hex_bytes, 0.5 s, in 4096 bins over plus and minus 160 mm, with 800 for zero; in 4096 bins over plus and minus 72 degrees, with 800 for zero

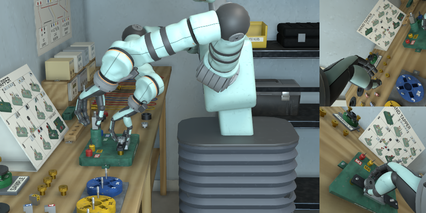R -133 546 1663, 0 100 0, -96 0 27, 21, tips 13 22 105, 20 56 105, 5 56 105. L -186 400 1362, 0 100 0, 92 0 -39, 19, tips 13 -23 105, 20 -55 105, 5 -55 105. Base. Camera 617, 0 26 97, 100 1 0

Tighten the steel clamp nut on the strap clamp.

8017F580C8048033D5ADA7E274382680E8658147FF85E81A8007FE800800800800C2A800800800800800800800800800800800800
